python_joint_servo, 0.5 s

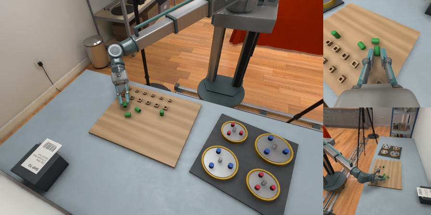R joints 31 83 202 202 58 -67 96, 942 -326 48, 68 50 -53, 59 -80 0, 17. Torso joints 628. Base. Camera 1369 97 633, -58 -32 -75, -41 91 -7
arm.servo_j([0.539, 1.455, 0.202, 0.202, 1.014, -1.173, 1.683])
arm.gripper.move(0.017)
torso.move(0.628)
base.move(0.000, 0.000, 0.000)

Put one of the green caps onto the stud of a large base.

arm.servo_j([0.368, 1.555, 0.216, 0.216, 0.615, -1.355, 1.834])
arm.gripper.move(0.000)
